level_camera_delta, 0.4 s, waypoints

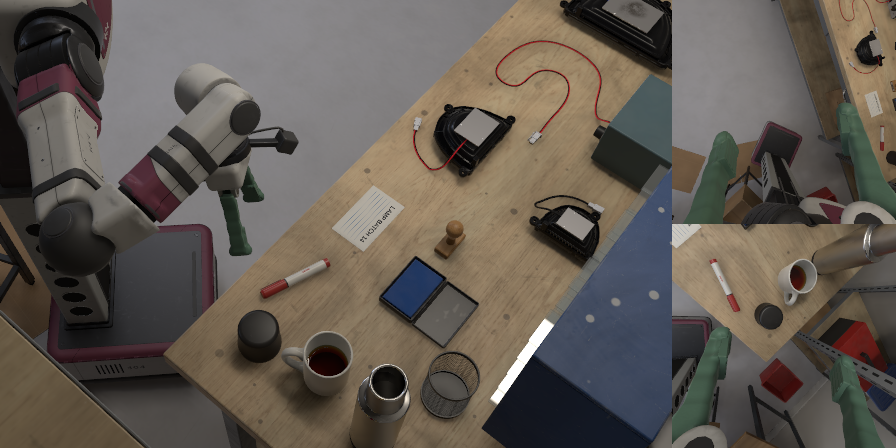R -82 988 583, 20 93 -32, -9 -30 -95, 100. L -225 789 1249, 43 90 7, 68 -27 -68, 100. Camera 1301, 4 86 51, 100 -5 0

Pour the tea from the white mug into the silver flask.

R497518493498501504500 L500500501500500500500
